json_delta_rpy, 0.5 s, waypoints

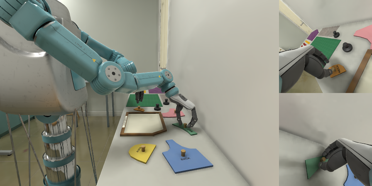R 592 -113 26, 0 0 -100, 79 -62 0, 24, tips 15 27 125, 21 66 125, 4 66 125. L 421 174 62, 0 0 -100, -48 -88 0, 24, tips 15 -28 124, 21 -66 126, 4 -66 125. Base. Camera 308 -752 319, 12 97 -22, 99 -13 -1

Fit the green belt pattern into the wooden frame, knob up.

{"right": {"position": {"x": 0.0, "y": 0.0, "z": -2.0}, "rotation": {"roll": 0.1, "pitch": -0.1, "yaw": 0.1}, "grip": 0.23, "thumb": {"thumb_x": 0.0, "thumb_y": 3.1, "thumb_z": 0.0}, "index": {"index_x": 0.0, "index_y": -2.5, "index_z": 0.0}, "middle": {"middle_x": 0.0, "middle_y": -2.5, "middle_z": 0.0}}, "left": {"position": {"x": 0.2, "y": 0.4, "z": 0.6}, "grip": 0.25, "thumb": {"thumb_x": -0.1, "thumb_y": 0.9, "thumb_z": 0.1}, "index": {"index_x": 0.0, "index_y": -0.1, "index_z": 0.2}, "middle": {"middle_x": 0.0, "middle_y": -0.2, "middle_z": 0.1}}, "base": {"forward": 0.1, "left": 0.0, "turn_left": 0.0}}
